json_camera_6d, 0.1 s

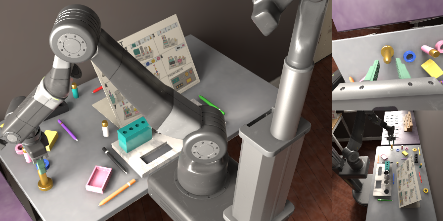R -399 172 1345, 2 74 67, -59 -54 61, 40. Base. Camera 1926, -2 -74 -67
{"arm": {"position": [-0.399, 0.172, 1.345], "rotation": [-0.811, 0.403, -0.424, -0.585, -0.537, 0.608], "gripper": 0.040}, "base": [0.000, 0.000, 0.000]}

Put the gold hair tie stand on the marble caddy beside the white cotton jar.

{"arm": {"position": [-0.398, 0.193, 1.364], "rotation": [-0.811, 0.403, -0.425, -0.585, -0.537, 0.607], "gripper": 0.040}, "base": [0.000, 0.000, 0.000]}
